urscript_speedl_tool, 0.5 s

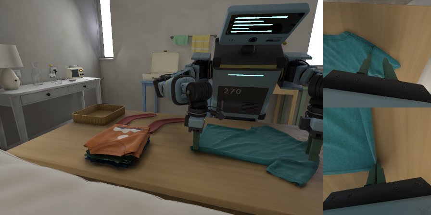R 130 326 629, 0 100 0, -30 0 -95, 2. L 462 292 505, -1 100 -1, -48 -1 -88, 34. Base. Camera 354, 0 27 96, 100 0 0

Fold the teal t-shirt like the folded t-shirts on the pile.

speedl(in_tool([0.000, 0.000, 0.000, 0.00, 0.00, 0.00]), a=5) # right
rq_move(247) # right
speedl(in_tool([-0.046, 0.112, 0.020, 0.00, 0.00, -0.15]), a=5) # left
rq_move(177) # left
set_base([0.000, 0.000, 0.000])
